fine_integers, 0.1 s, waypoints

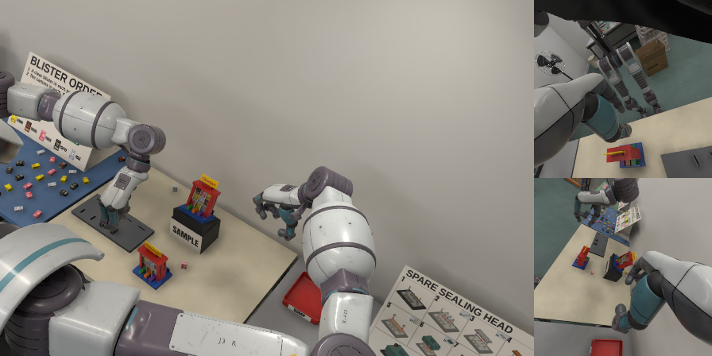R 616 -321 332, 1 -1 -100, 27 96 -1, 31, tips 24 22 135, 24 94 137, 9 54 93. L 438 66 224, 0 1 -100, 98 18 0, 16, tips 21 -32 153, 23 -83 155, 9 -55 93. Base. Camera -224 -643 1274, 69 30 -66, 53 -83 17
61638,-32061,33195,4350,31039,-151,3145,2407,2235,13544,2398,9393,13681,889,5448,9265,43750,6589,22387,-20077,-24120,-103,1610,2150,-3248,15345,2284,-8345,15470,887,-5452,9253,0,0,0

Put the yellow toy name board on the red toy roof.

done
